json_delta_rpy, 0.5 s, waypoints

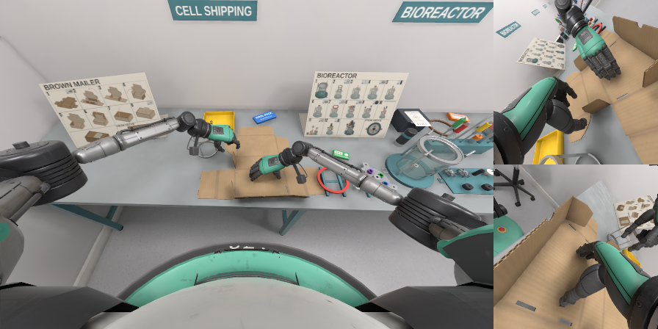R 438 -83 15, 9 3 -100, -5 100 3, 96, tips 15 -12 123, 21 106 124, 5 106 126, -13 107 122, -28 104 102. L 533 72 100, 18 -14 -97, -13 98 -17, 32, tips 15 -15 125, 15 -79 126, 6 -44 74, -10 -41 66, -22 -39 60. Base. Head 0 54. Camera 79 0 640, 57 0 -82, 0 -100 0

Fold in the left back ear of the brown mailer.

{"right": {"position": {"x": -1.3, "y": -2.8, "z": -12.2}, "rotation": {"roll": -2.1, "pitch": 0.5, "yaw": -0.4}, "thumb": {"thumb_x": 0.2, "thumb_y": -0.2, "thumb_z": 0.4}, "index": {"index_x": 0.0, "index_y": 0.1, "index_z": 0.0}, "middle": {"middle_x": -3.0, "middle_y": 3.0, "middle_z": 1.0}, "ring": {"ring_x": 0.1, "ring_y": -0.7, "ring_z": 0.0}, "little": {"little_x": 0.5, "little_y": 0.3, "little_z": -0.4}}, "left": {"position": {"x": 7.2, "y": -5.7, "z": -42.3}, "rotation": {"roll": -0.1, "pitch": -0.2, "yaw": -3.0}, "thumb": {"thumb_x": 0.1, "thumb_y": 0.2, "thumb_z": 0.0}, "index": {"index_x": 0.0, "index_y": -0.1, "index_z": 0.0}, "ring": {"ring_x": 0.0, "ring_y": -0.2, "ring_z": -0.4}, "little": {"little_x": 0.2, "little_y": 0.1, "little_z": 0.0}}}
